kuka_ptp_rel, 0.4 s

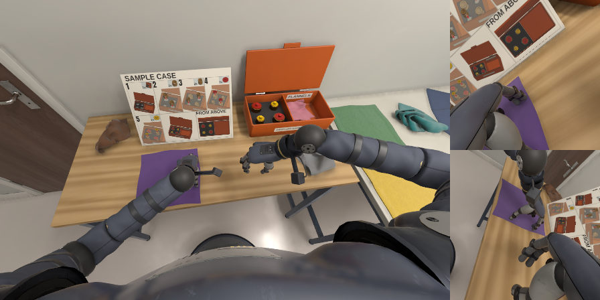R joints 37 64 -64 128 66 -49 -12, 365 -150 974, 0 0 -100, 35 94 0, 36, tips 15 21 124, 24 72 126, 6 73 126, -10 40 66, -21 38 59. L joints 15 24 -56 110 -6 -78 60, 434 69 865, 1 0 -100, -100 0 -1, 90, tips 15 5 124, 24 -100 126, 6 -99 125, -10 -41 66, -21 -39 59. Torso joints 829. Base. Head -8 58. Camera 118 -9 1526, 52 -7 -85, -14 -99 0

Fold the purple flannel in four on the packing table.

R: PTP_REL {A1 0.15, A2 -3.56, A3 -1.23, A4 -0.30, A5 -1.71, A6 -1.70, A7 -0.56}
R: GRIP(34.5)
R: SET_index({index_x 0.0, index_y -1.1, index_z 0.0})
R: SET_middle({middle_x 0.0, middle_y -1.1, middle_z 0.0})
L: PTP_REL {A1 1.83, A2 2.37, A3 1.17, A4 3.68, A5 4.64, A6 -0.93, A7 -4.11}
L: GRIP(65.4)
L: SET_thumb({thumb_x 0.2, thumb_y -13.9, thumb_z -0.1})
L: SET_index({index_x 0.0, index_y 11.4, index_z 0.2})
L: SET_middle({middle_x -0.5, middle_y 11.6, middle_z -0.8})
